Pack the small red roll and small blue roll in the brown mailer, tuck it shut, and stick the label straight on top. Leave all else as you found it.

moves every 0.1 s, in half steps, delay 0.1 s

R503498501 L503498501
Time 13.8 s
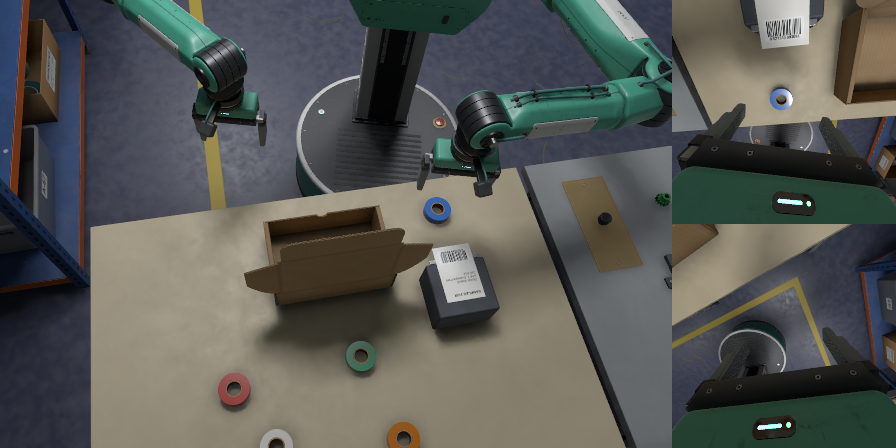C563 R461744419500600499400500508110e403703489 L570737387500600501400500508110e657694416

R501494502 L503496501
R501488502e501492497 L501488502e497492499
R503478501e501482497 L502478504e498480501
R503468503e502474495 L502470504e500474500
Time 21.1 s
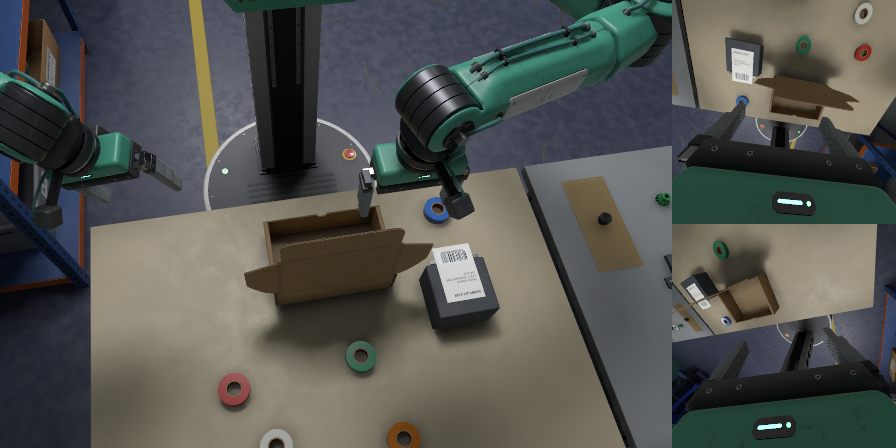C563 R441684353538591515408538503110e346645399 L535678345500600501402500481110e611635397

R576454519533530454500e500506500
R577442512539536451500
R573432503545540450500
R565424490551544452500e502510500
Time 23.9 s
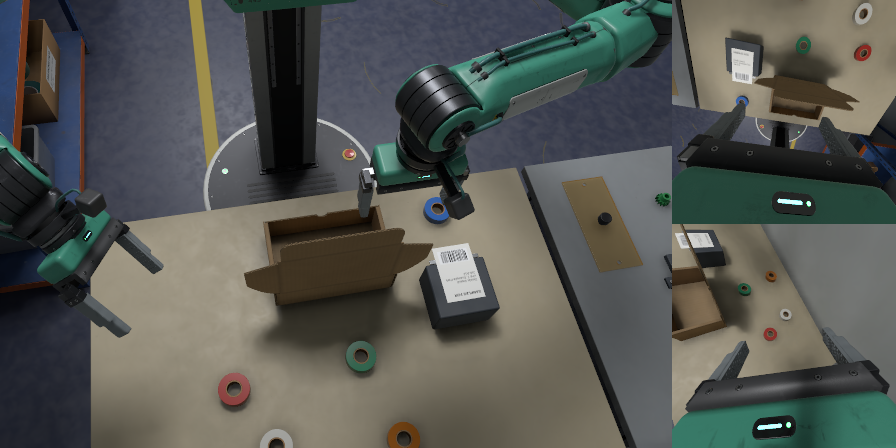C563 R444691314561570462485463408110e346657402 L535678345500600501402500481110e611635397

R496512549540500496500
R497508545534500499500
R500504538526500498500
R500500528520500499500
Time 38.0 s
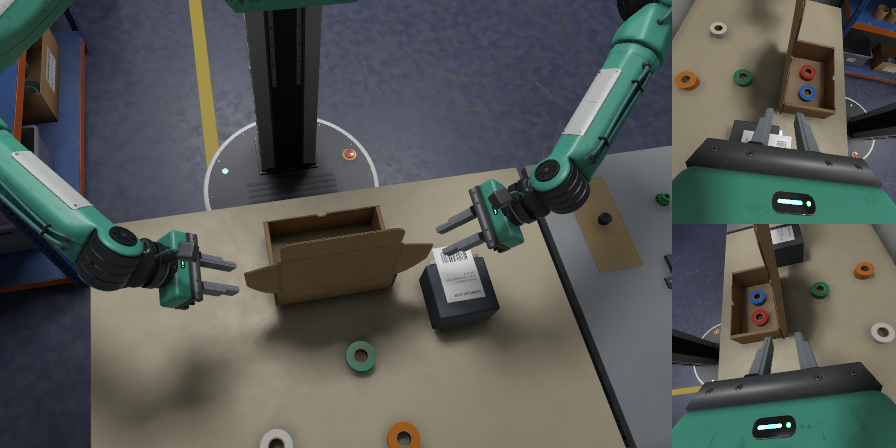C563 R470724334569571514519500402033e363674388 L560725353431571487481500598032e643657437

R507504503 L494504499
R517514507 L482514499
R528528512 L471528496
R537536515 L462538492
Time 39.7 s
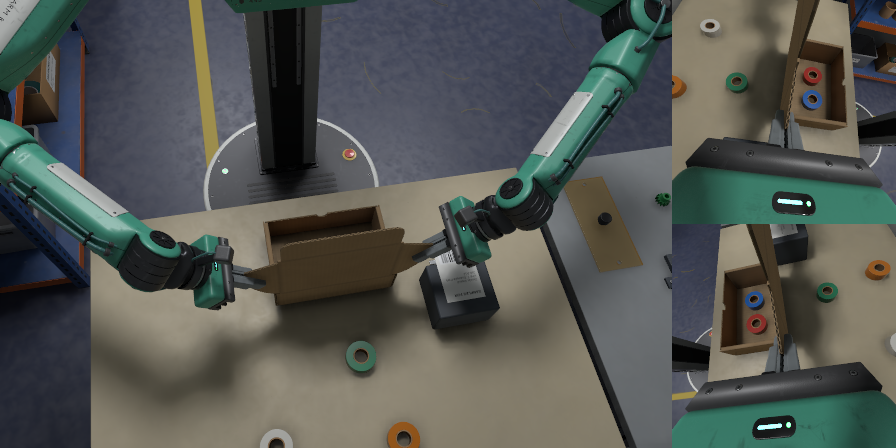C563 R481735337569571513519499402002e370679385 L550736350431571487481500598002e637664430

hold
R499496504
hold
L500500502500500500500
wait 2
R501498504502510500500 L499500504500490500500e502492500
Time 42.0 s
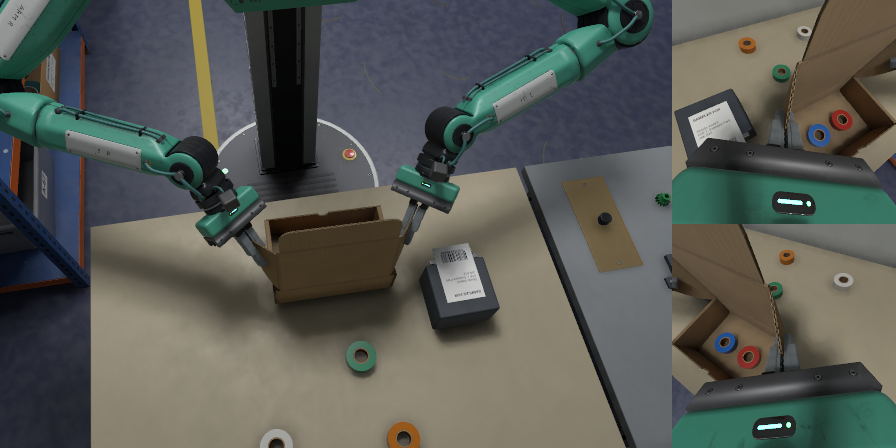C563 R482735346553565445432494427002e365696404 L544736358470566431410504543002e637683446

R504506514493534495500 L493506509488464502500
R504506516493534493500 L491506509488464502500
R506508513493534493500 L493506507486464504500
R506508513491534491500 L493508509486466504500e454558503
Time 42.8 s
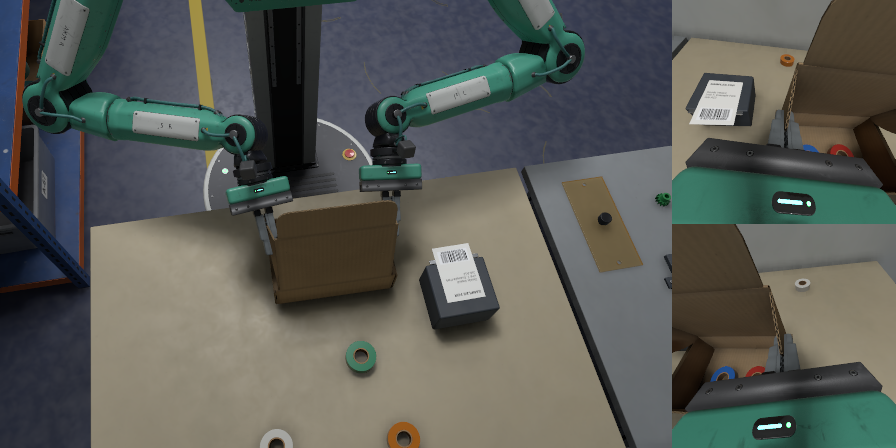C563 R486737351524547415404497471002e383722422 L539739362508549413400502492002e619709450

R500516516480524487500e533528541 L496514513474476502500
R499520516476516488500 L498518514470482501500
R497522517472508490500 L500520514467488497500
R494522515475504494500 L500518512471494494500e484516513
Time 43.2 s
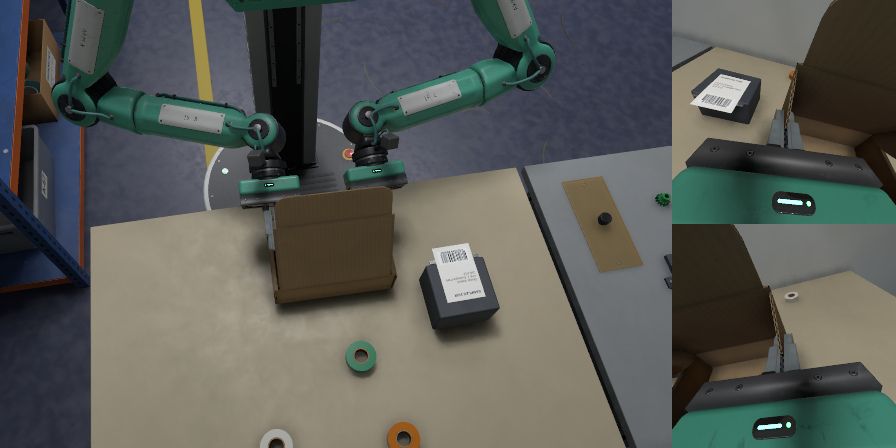C563 R487740354513529405401503487002e390728432 L537741365521531407403496476002e610718455

R496520513479502495514 L502516510477496494500e488510504
R497514509487500496500 L503510506485496496500
hold
hold
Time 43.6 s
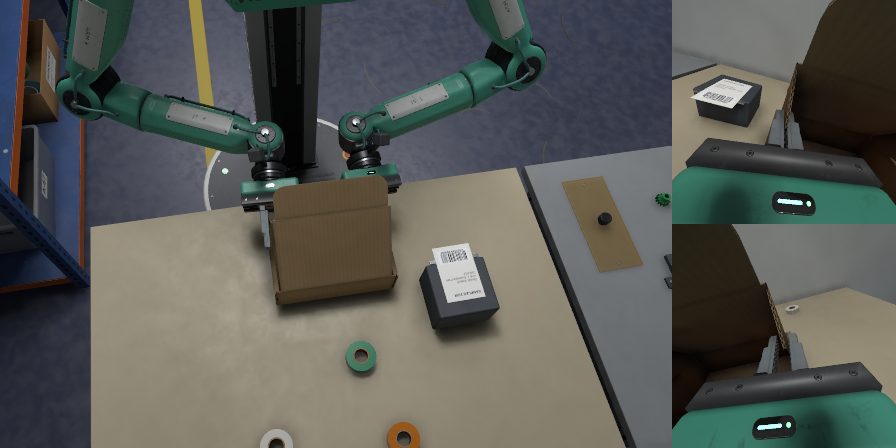C563 R486743357513511401401505488016e390729436 L537745367524512404403494475002e607721457

hold
hold
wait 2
R498500500
hold
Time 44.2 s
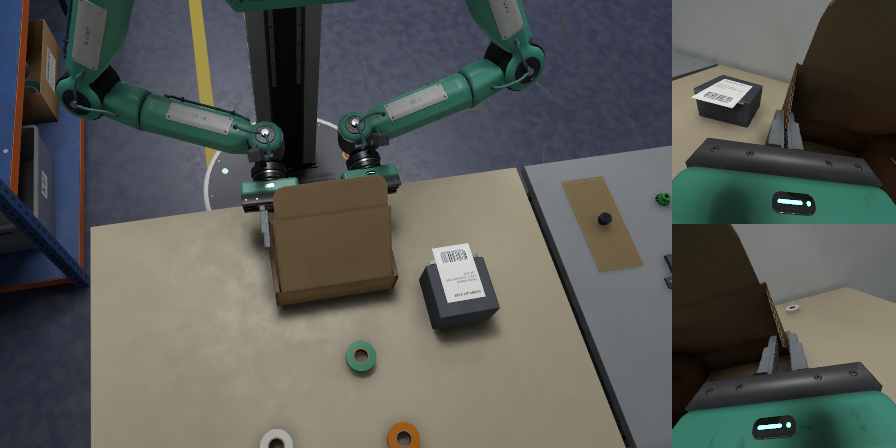C563 R486744357513512402401505488016e390729436 L537745367524512404403494475002e607721457

hold
R496496527
R493492556
R497484569507496505500e480494527
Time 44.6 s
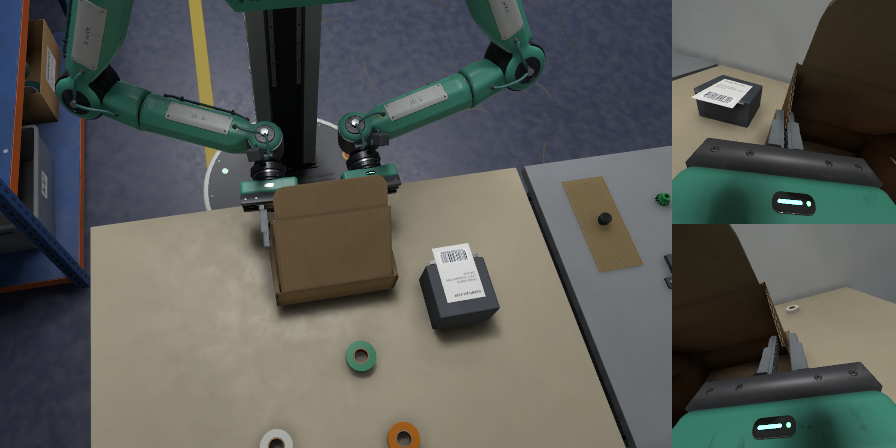C563 R486743359513512402401505488016e389729438 L537745367524512404403494475002e607721457

R502476564512490512500e476490516
R506472552519484517500e477490506
R508472541521482521500e483490493
R513468532523482521500
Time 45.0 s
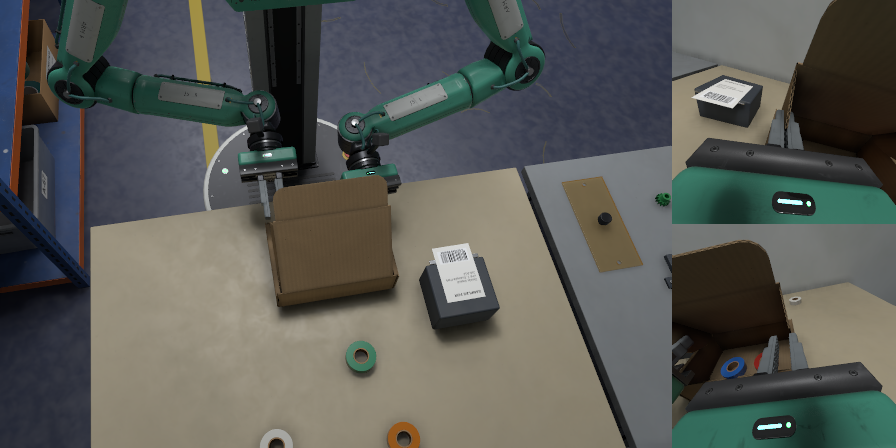C563 R486739372518522404402499481016e385728442 L537745367524512404403494475002e607721457

R516466528521480521500
R518464522516478524500
R521460515508476525500
R524458510504474526500
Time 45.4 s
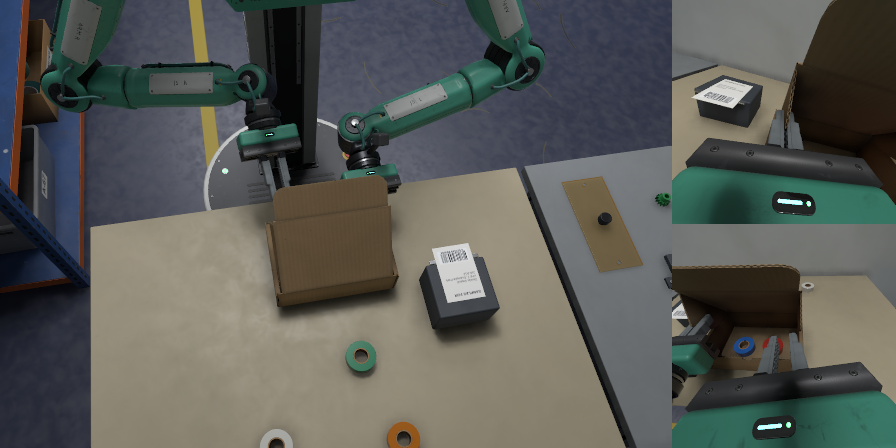C563 R489732378527541413407486465016e384726437 L537745367524512404403494475002e607721457

R524458508502474526500e515494443
R523458506502474526500
R525458504504474526500
R525456504504474526500
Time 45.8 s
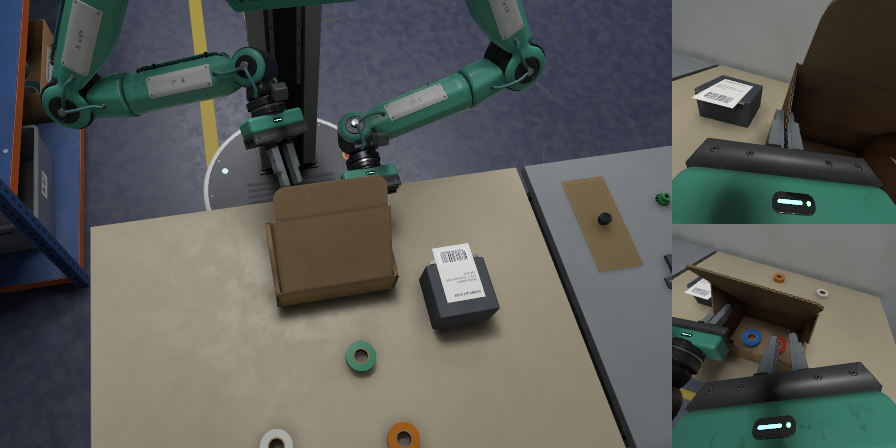C563 R494723380534549420421469448016e387725426 L537745367524512404403494475002e607721457

R525456504502472528500
R523458505502472528500
R523456506504474526540
R523458506504474526540
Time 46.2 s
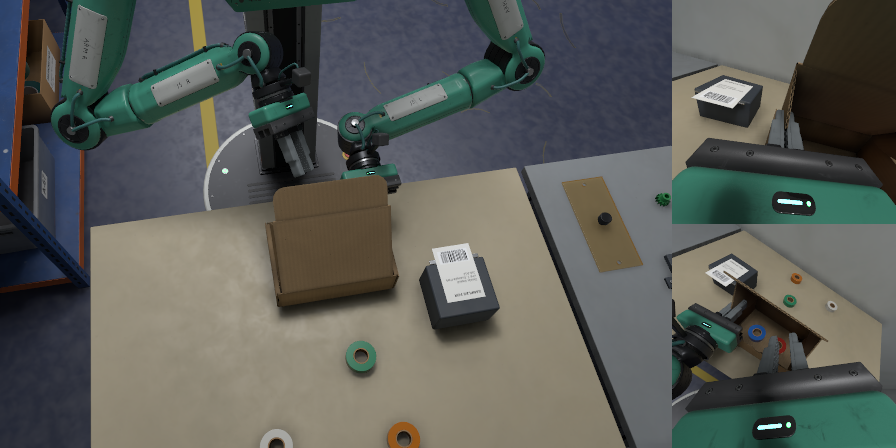C563 R499714381539558429441456432016e396724413 L537745367524512404403494475002e607721457

R523458505504474526535
R520462501502474526500
R519468495502476526500e549468436
R518476485507478529500
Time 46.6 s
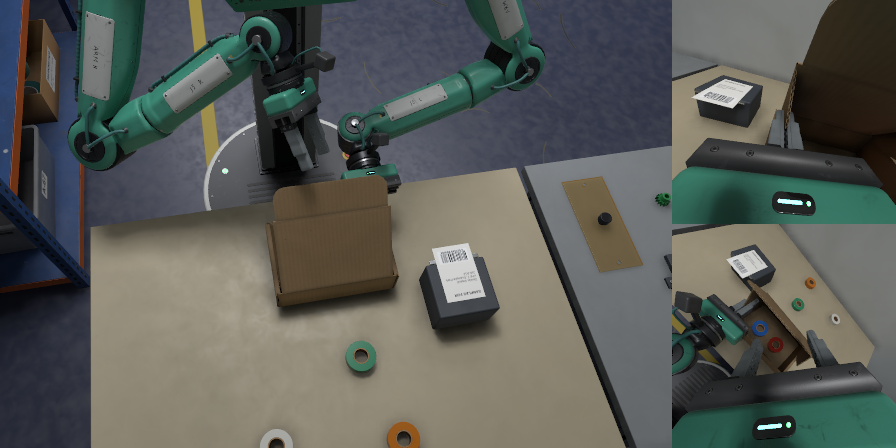C563 R504705382539568438466448422066e408720399 L537745367524512404403494475002e607721457

R516484475509482531500
R515494465509486533500
R514500459507486533500e533450442
R513502455507486533500e519426428
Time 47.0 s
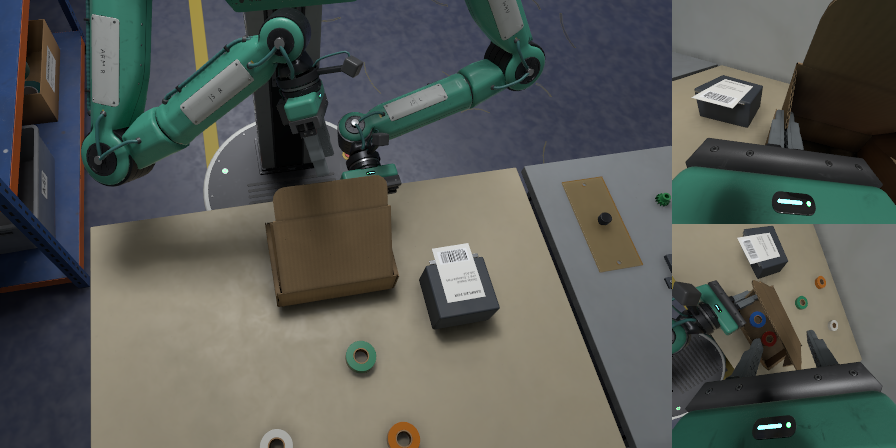C563 R508702376529579447490447416066e419712386 L537745367524512404403494475002e607721457

R511504454509486533500e513416427
R508514460511488529500e507426442
R506530471512490524500e504444461
R503550491517494516500e492462477
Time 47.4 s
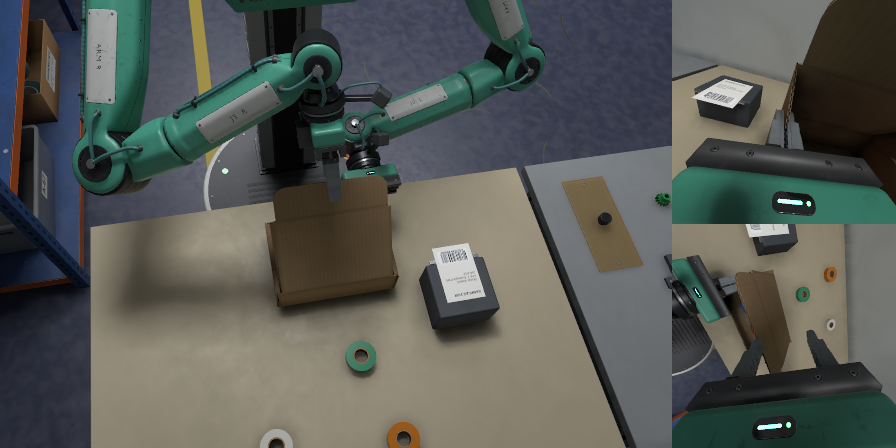C563 R511704366513588454512453412066e422696372 L537745367524512404403494475002e607721457

R498566510519498507500e482472487
R494564523521500503500e479484493
R494558525519500503500e483490497 L500498502502500500500
R495556519517500503500e488492498 L500498500
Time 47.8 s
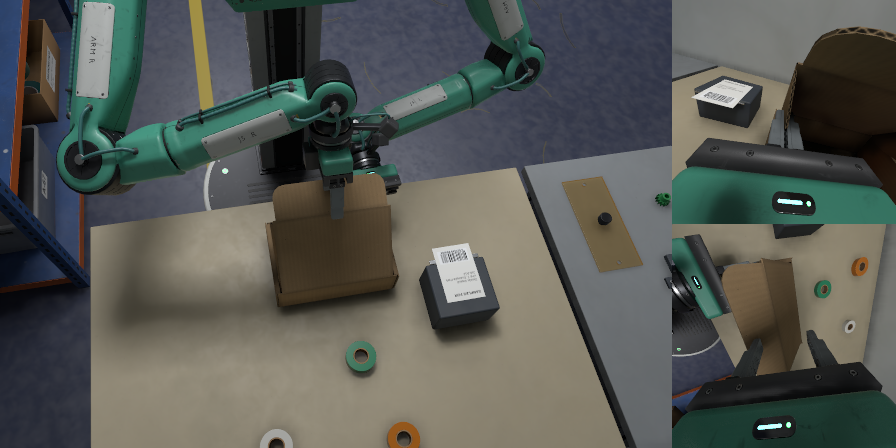C563 R511716366506594468517467407065e420689368 L537745367524511404403494475002e607721457

R498554510514500502500e490502504
R498552498512498502500
R500548490510498502500
R500538486508500501500
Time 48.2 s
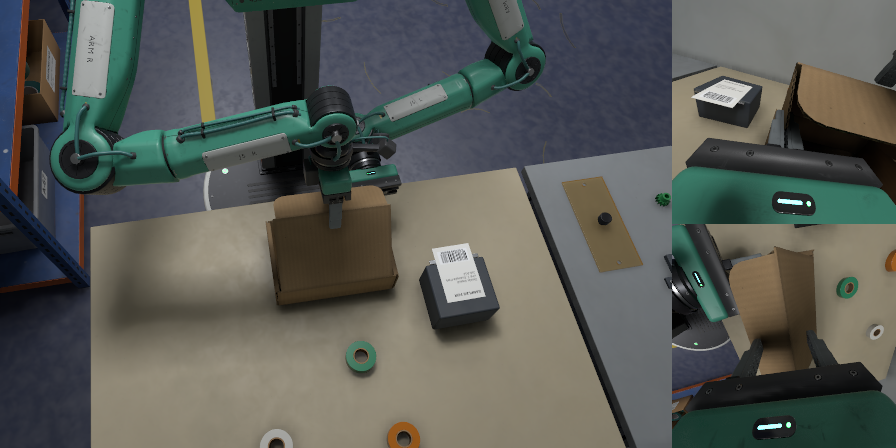C563 R511728368504598479518478404066e418689368 L537745367524511403403494476002e607721457

R502528486
R500516490500500500500
R500506498
hold
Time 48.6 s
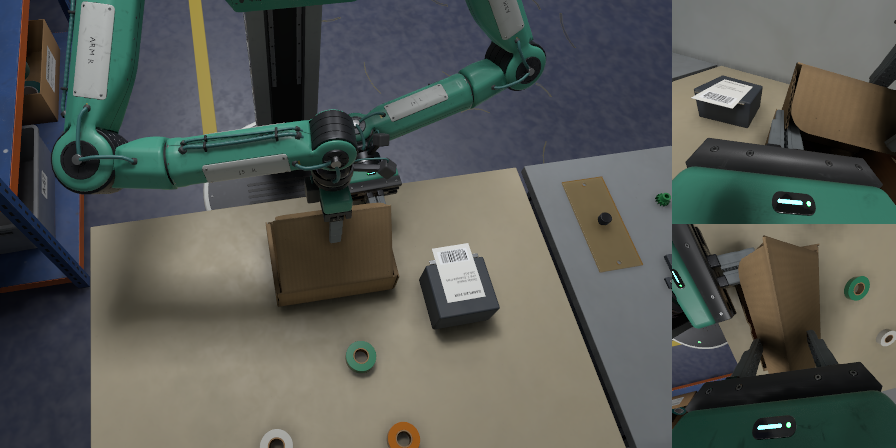C563 R511733365503599483519483403066e418690369 L537745366524512404403494475002e607721457

R500500502498500498476
hold
hold
R499502504
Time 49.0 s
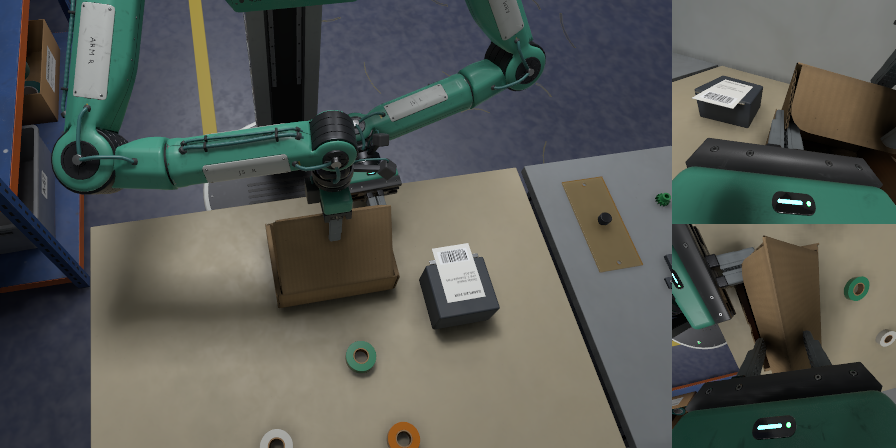C563 R511733364503598483519483403050e418690369 L537745367524512404403494475002e607721457

hold
hold
R499504504500500500494 L498498500502498502512
hold
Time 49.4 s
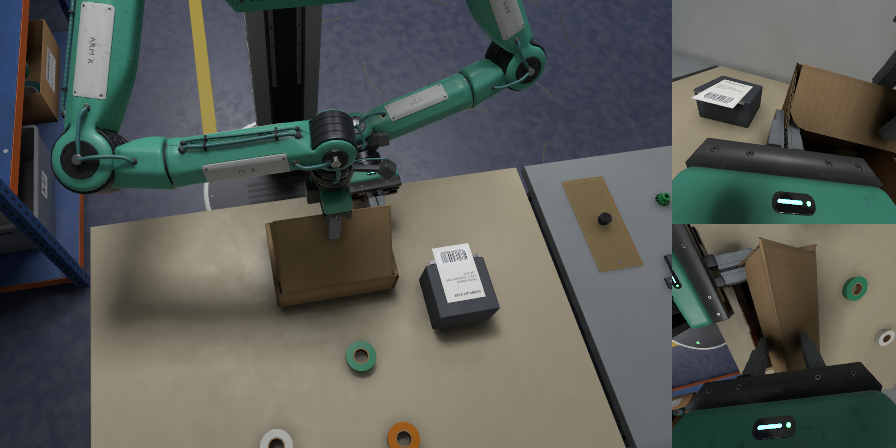C563 R511733364503598482519482403044e418690369 L537745367524512404403495476002e607721457

hold
L498496502500500500500
L494496515
L490492542500498500500
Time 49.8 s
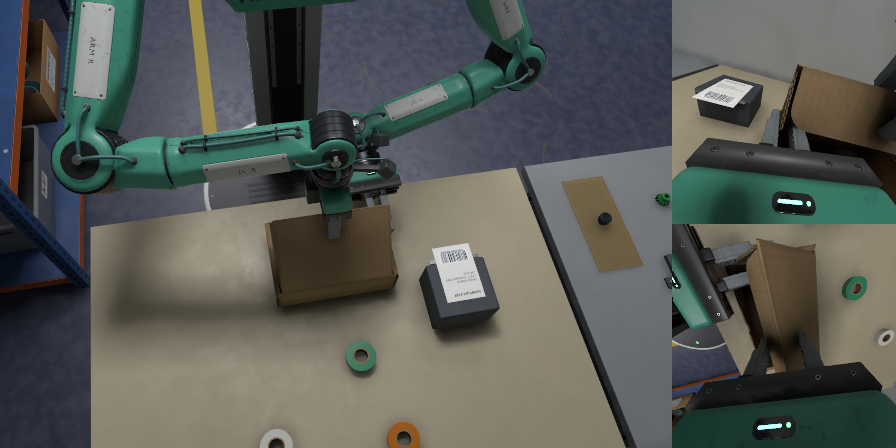C563 R511733364503598482519482403043e418690369 L537745367524512404403494475014e607721457

R500504502502502500496 L483488572
R500504502500502500509 L481484596e503506542
R499510506491500497500 L492488592501500494500e512498539
R498516510485500496500 L507492558502502488500e518492526
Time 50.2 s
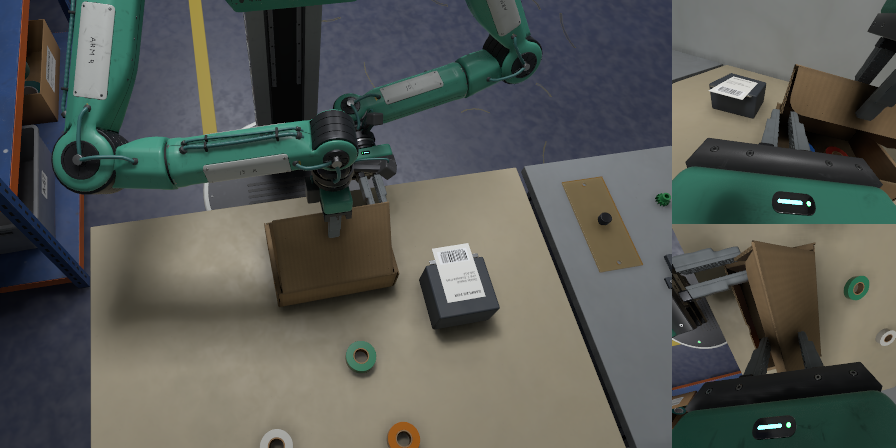C563 R511733365502598483519483403043e418690369 L534743381525512404403494474014e607722464

L507498521503502491500
hold
hold
hold
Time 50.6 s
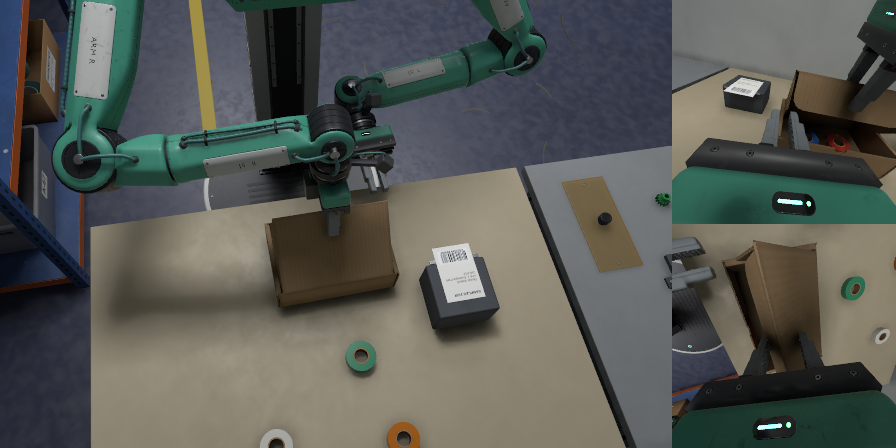C563 R511735366504597476518476405043e417691370 L535742388524513404403500476014e610721468

R498498502
hold
hold
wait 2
R499506506494500499500 L504496512501502494500
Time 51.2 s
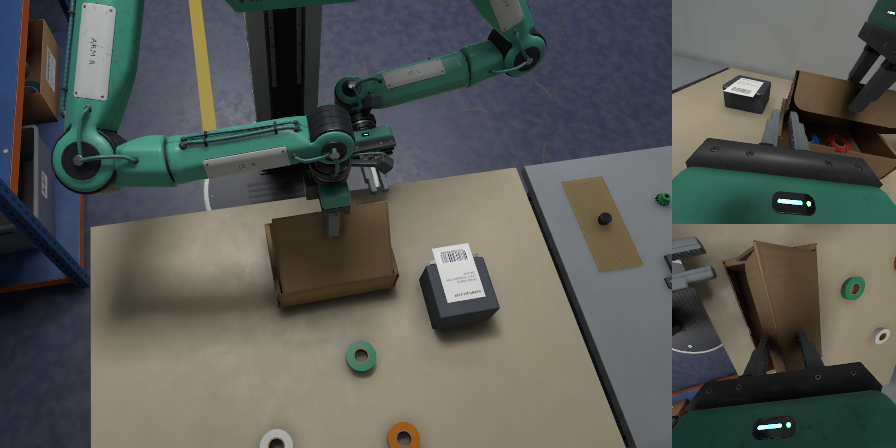C563 R511735366504597477518476405043e417691370 L535742388524513404403500475014e610721468

R498514510485500496500 L509494521504502487500
R499524516477500495500 L521494521506504477500
R497530519473500494500 L533496517509508468500
R497532517470500492500 L542498512511508466500
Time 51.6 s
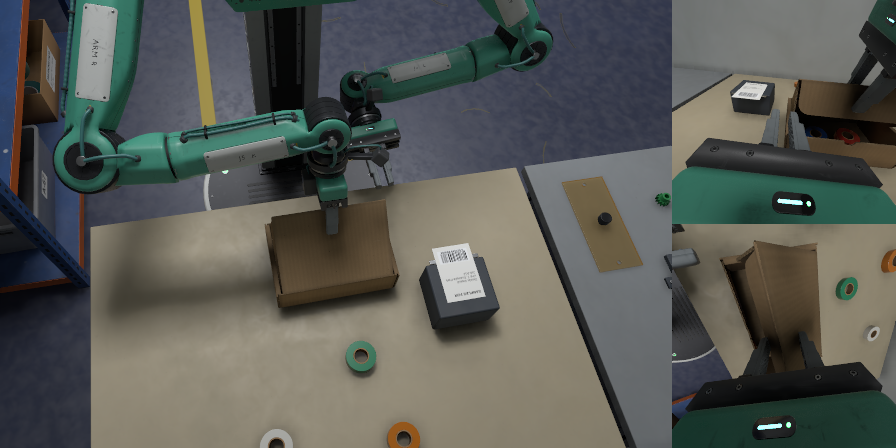C563 R510739368506593464518464409043e416693371 L539741391523513404403514478014e613719470

R496534515469500495500 L544496507509508466521e544462499
R496536513469500495500 L539498502509508464500e540464494
R498532512473500494511 L534500495511508464500e532468495
R498522510496500499500 L526500486511508464500e525472490
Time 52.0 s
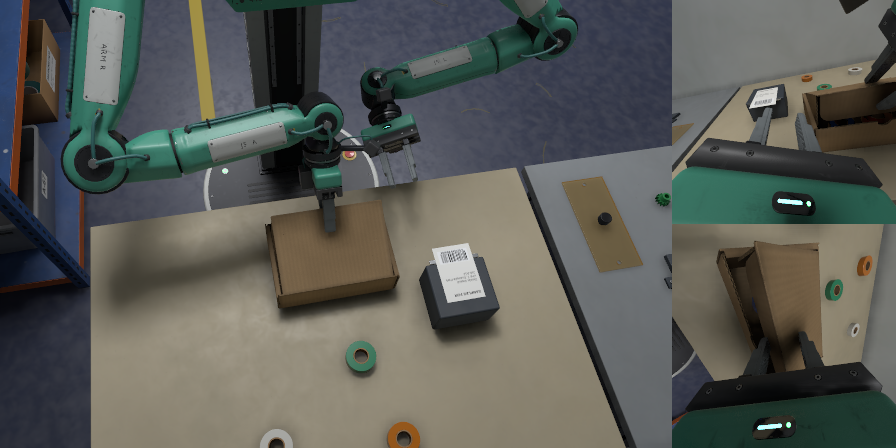C563 R510746370511582443516442420043e416698374 L548741392521514403410541487035e622711470

R498510510519500503500 L521500479509506464500
R497504507529500506500 L513502470511506466500
R496506511531500505500 L506502463511508466500
R496506513533500505500 L503502457511508464500
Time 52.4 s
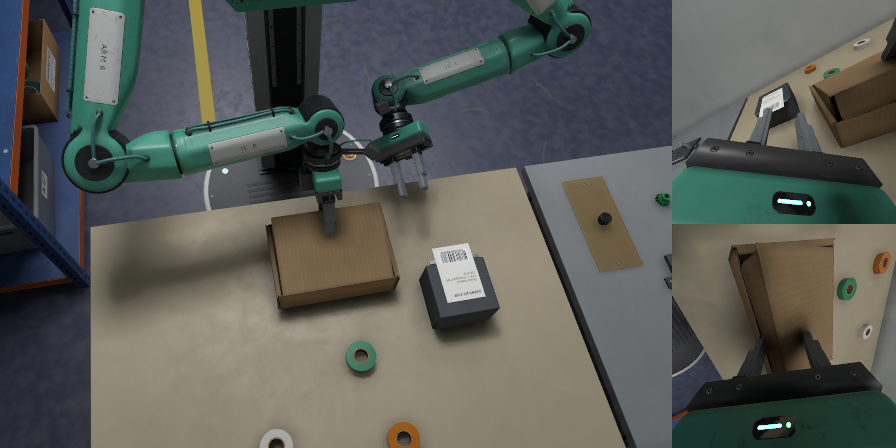C563 R510748372509588454517453413054e416699375 L553742386519517403423564496035e626706467

R496506513533500505500 L501504455511508464500
R496508511531500505500 L503506457509508466500e500490462
R498512510531500505500 L506506461509508466500
R497516509531500507500e505496495 L513506466511508466500
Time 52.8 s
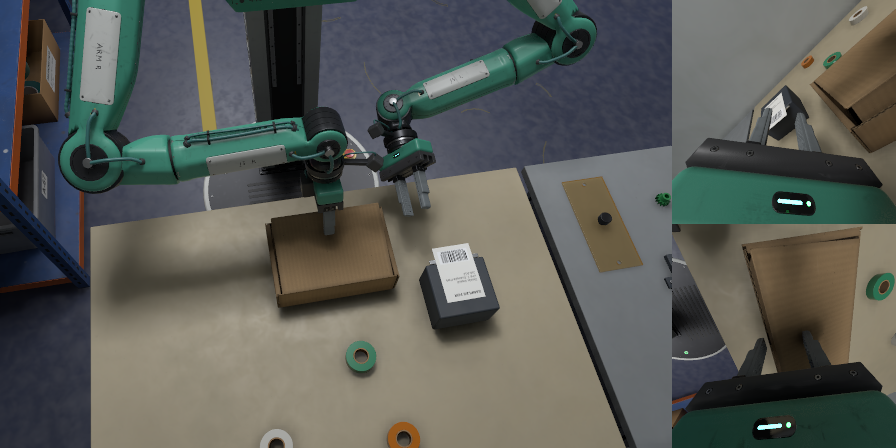C563 R509750374505597476518476405054e415699375 L554743376518518403443582505035e627704461

R497518507531498505500 L518508475511508466500
R499516504531500505500 L526510484511506464500
R499514504529500506500 L533510489511506464500
R498510502519500503500 L540512496511508466500
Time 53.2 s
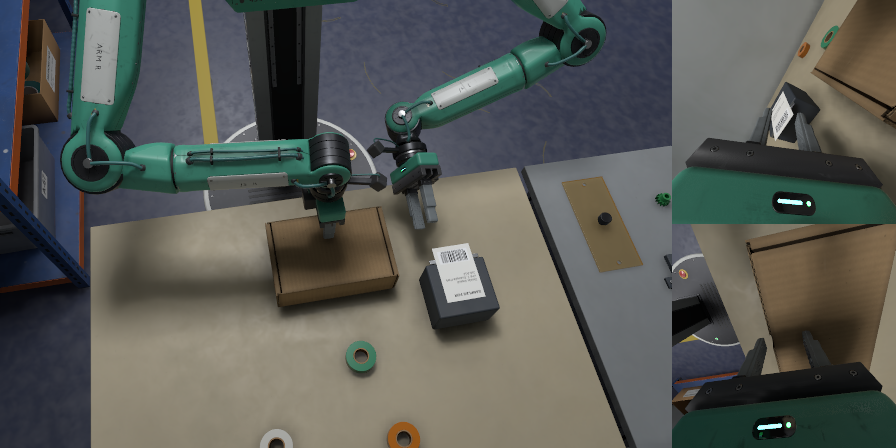C563 R509753375500600500519500402054e416699375 L559746371518522404468594515035e629701457

R498502500 L542512499509508466500e524466498
R499482492498500500500 L536512500508506470500
R495456479494500499460 L528508500507504479500
R480444452491500497460 L514502502504502487500
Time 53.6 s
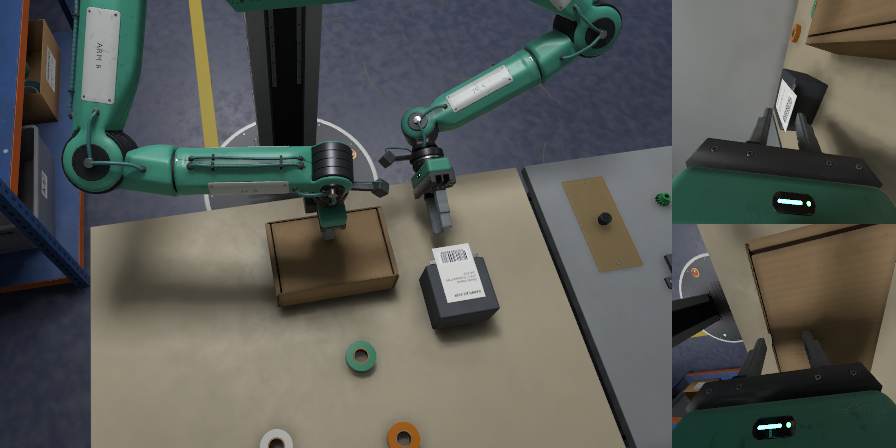C563 R509751374499600503519504402054e417698374 L568749370518524404492597523035e633695457

R465450429494500499460 L502498502
R456464412498500498471
R453480408
R457488422
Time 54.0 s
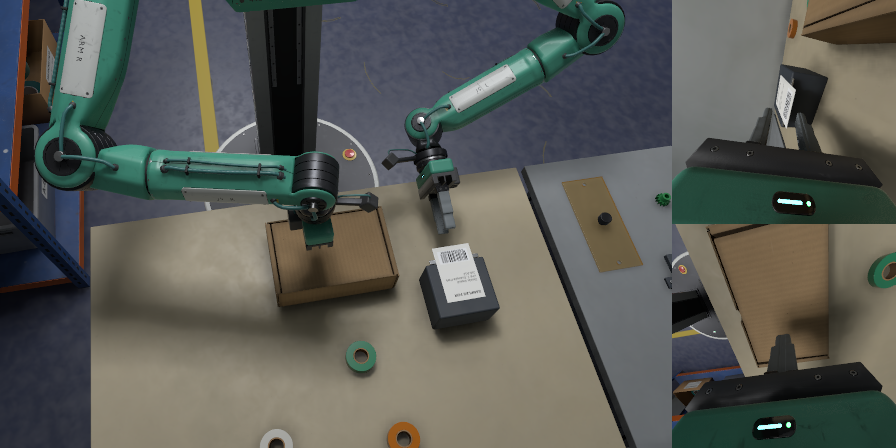C563 R502741357500600500519500402000e411691370 L569749370518524405496597524035e634693457

R466490440
R481494467
hold
hold
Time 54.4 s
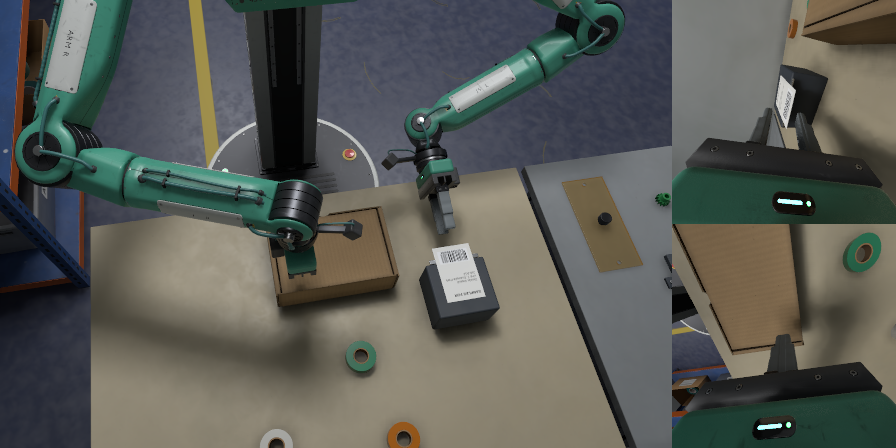C563 R496740346500600500519500402000e406687369 L569749370518524405496597524035e634693457

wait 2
R498498502 L498496502
R499498504
L498496502
hold
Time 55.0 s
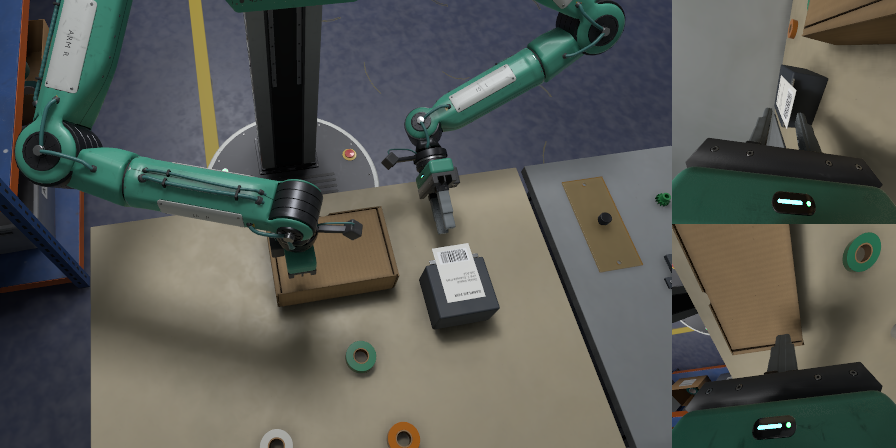C563 R496740346500600500519500402000e406687369 L569749370518524405496597524035e634693457

L498498502
hold
L498498500
L501504492496500501500
L503510481494500499500
L506514471493500497500
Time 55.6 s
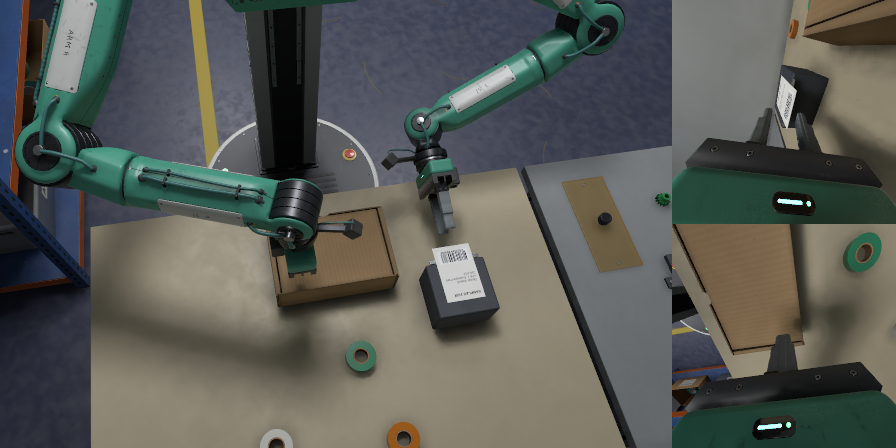C563 R496740347500600500519500402000e406687369 L569749370518523404495597523035e634694457

L507514465492498499500
L507510469494498499500
L505506477
L502500488
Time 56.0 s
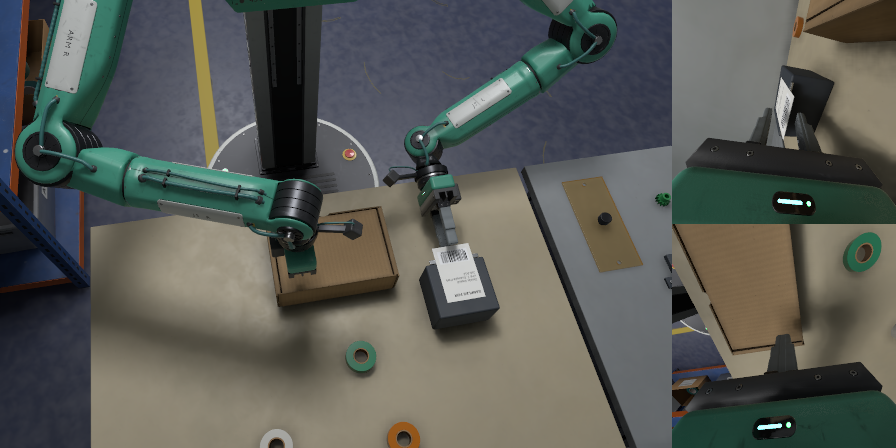C563 R496740346500600500519500402000e406687369 L571753362519518403496598518035e631697454

hold
hold
L498498502500500500465
hold
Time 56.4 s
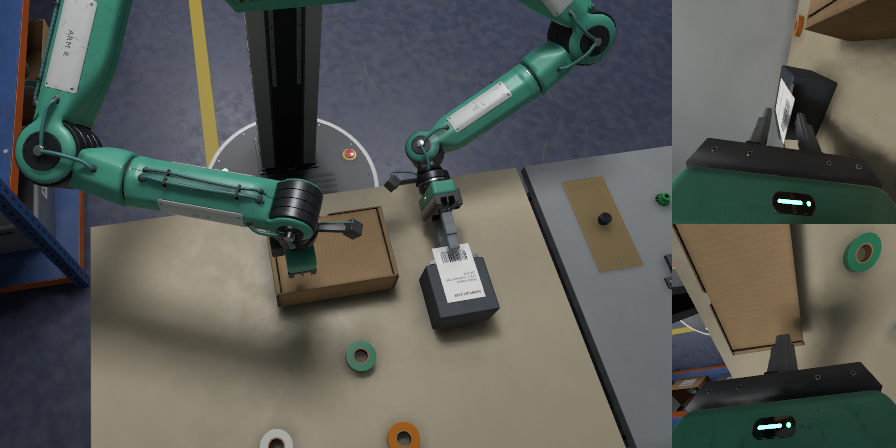C563 R496740347500600500519500402000e406687369 L571753361519518403497598517035e631697453

L498498500
hold
hold
hold
L498480502
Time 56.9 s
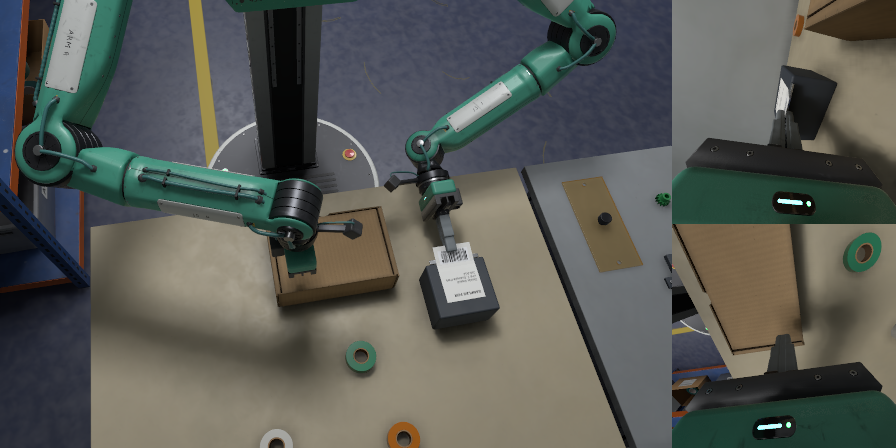C563 R496740347500600500519500402000e406687369 L571753361519518403497598518000e631697453

L499458504e512482496
L493442507e518476497
L485434510e514480498
L457444513498500500500e496500488
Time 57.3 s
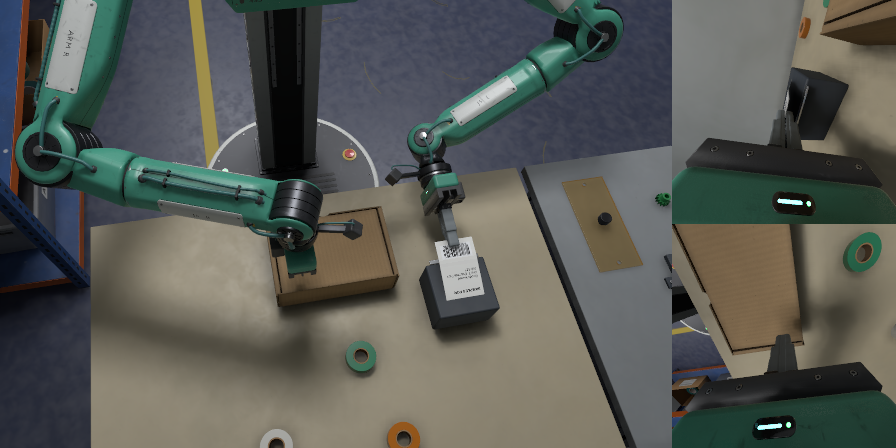C563 R496740347500600500519500402000e406687369 L571745361519518403497598518000e633693453

L429462515
L410482518
L402496519498500498500
L400500520e436558463
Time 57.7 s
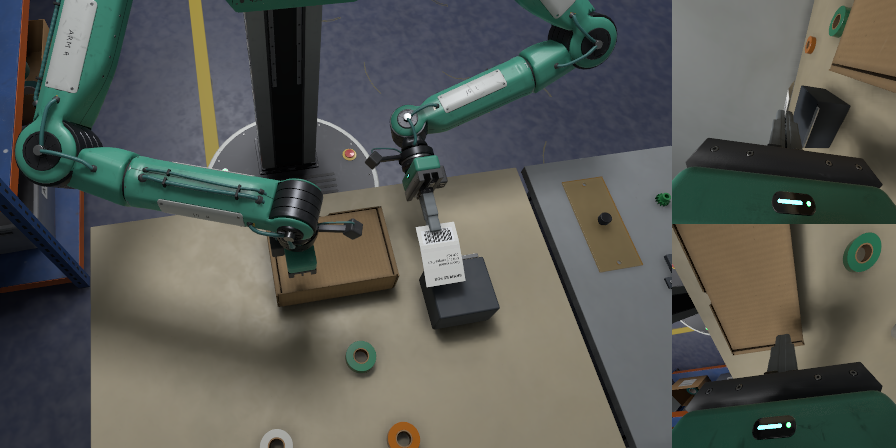C563 R496740347500600500519500402000e406687369 L557737364519518403496598517000e629698449

L400502520498500500500e429554462
L400502518496500501500e426554467
L400502520e421552472
L402502519e419548476
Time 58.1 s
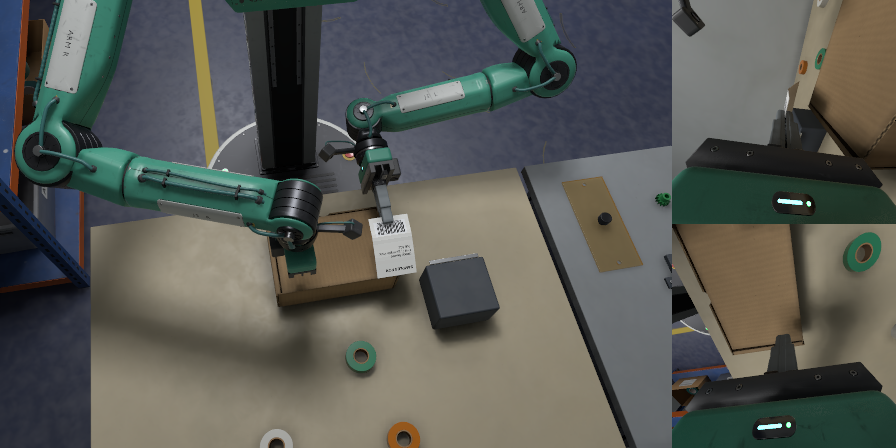C563 R496740346500600500519500402000e406687369 L535737368519515403497599515000e613711442

L404502519e418544478
L417500515e429534483
L437500512e446524488
L467500509498502498500
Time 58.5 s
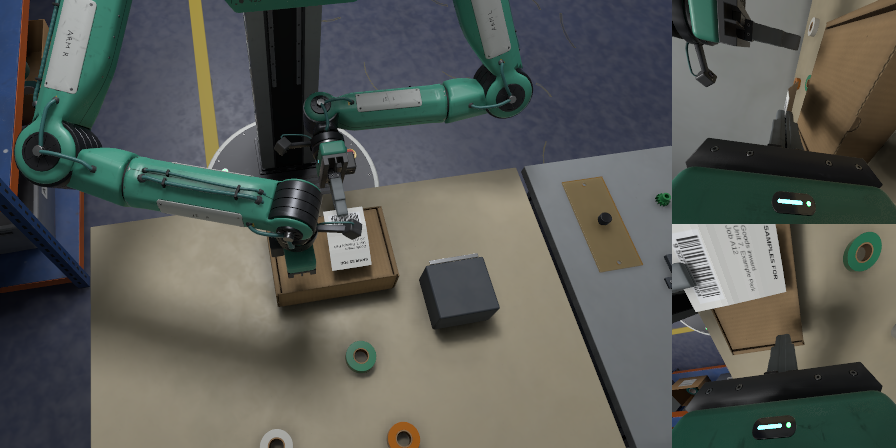C563 R496740347500600500519500402000e406687369 L515738372519515403497599514000e596720438

hold
L500498502500500500500
hold
R502500502 L500500500
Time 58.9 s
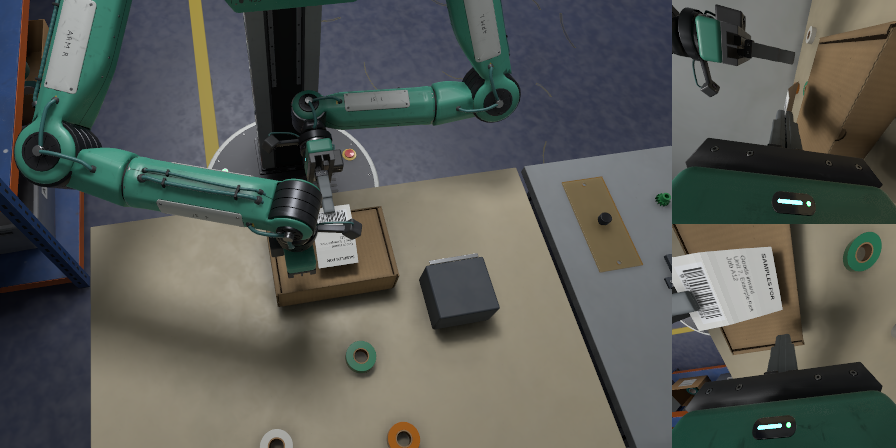C563 R496740347500600500519500402000e406687369 L510738373518514403498599514000e592722437

R521504507 L500512500
R547510513 L502526502
R570518518 L502538502
R578522518 L502544502
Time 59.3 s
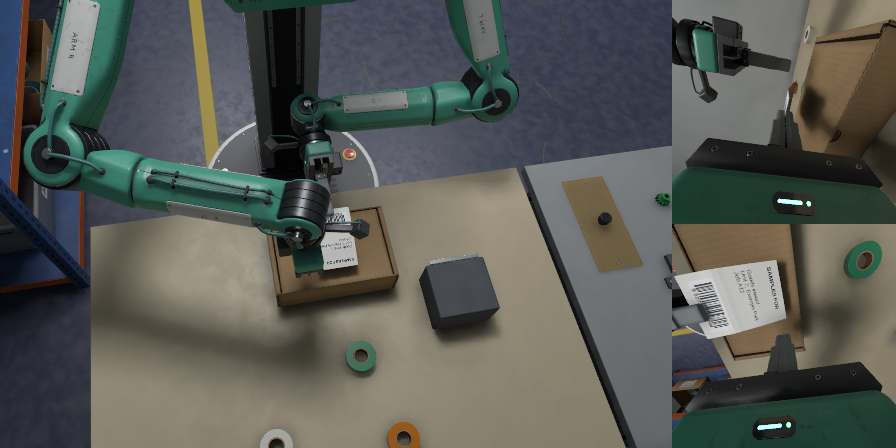C563 R501741348500600500519500402000e411688369 L510741372519514403498599514000e591722438

R561528517 L500540502
R534534511 L500530502e496502501
R513534506 L498516502
R504530501
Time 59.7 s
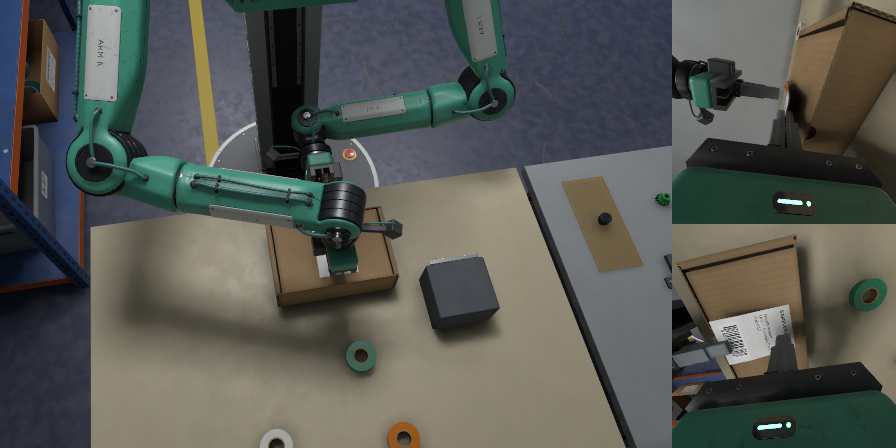C563 R514748350500600500519500402000e423692369 L511750372519514403498599514000e590724440

R500526502
R498520502
R498512502
L500498502
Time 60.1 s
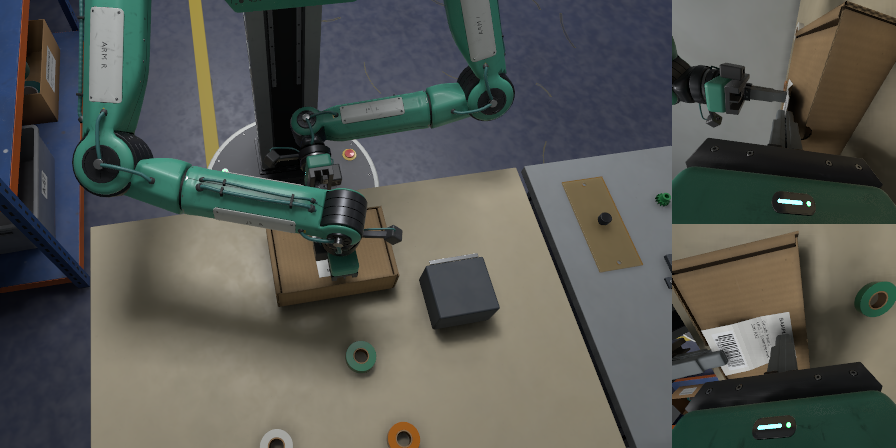C563 R514753350500600500519500402000e424694370 L510750372519514403498599514000e590724439

R498512502
hold
L500498502500500502510
hold
hold
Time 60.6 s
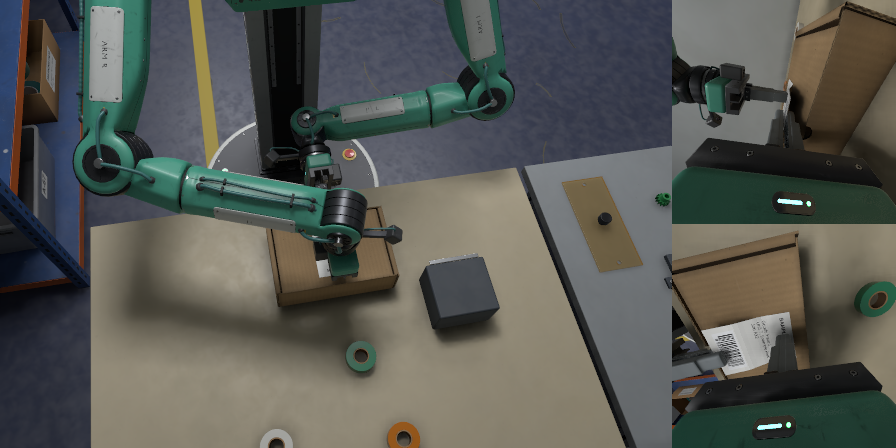C563 R514753350500600499519499402000e424694370 L510750372518515403497599514010e590724439

hold
L499498504
L496498525504500501500
R499510504 L495496547508500501500
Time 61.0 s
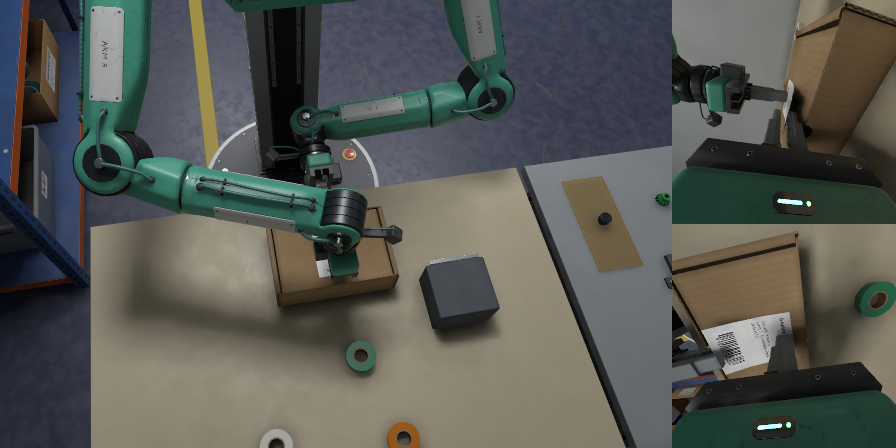C563 R514753350500600499519499402000e424694370 L510750373518515403497599515010e590724440

R497498509e497494496 L513486557514500502500
R497488517 L539474555517500503500e546486523
R492486540500500500500 L561464543517500503500e568472522
R489494556 L574460531517500503500e578462520
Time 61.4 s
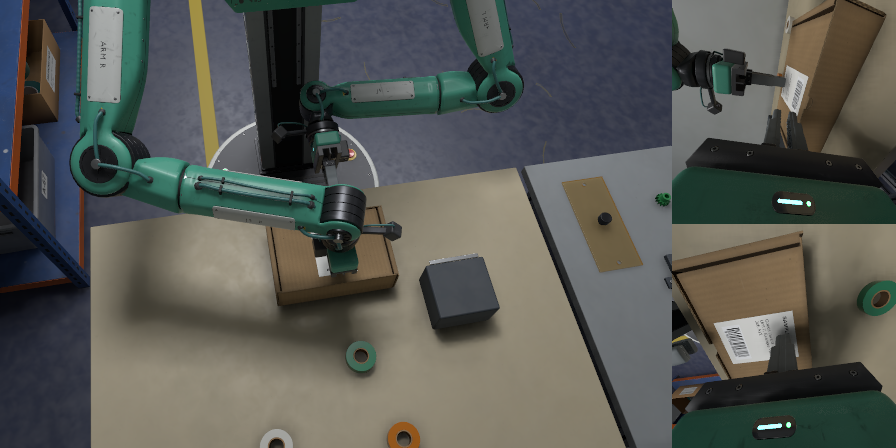C563 R514752353500600500519500402000e423693370 L515746385518526405495596526010e596724445

R491508544 L579458524517498503500e580456522
R495518519 L576458521517498503540e578452522
R499516504 L565464516514500502540e566454520
R498506502 L549474513510500502540e551462516
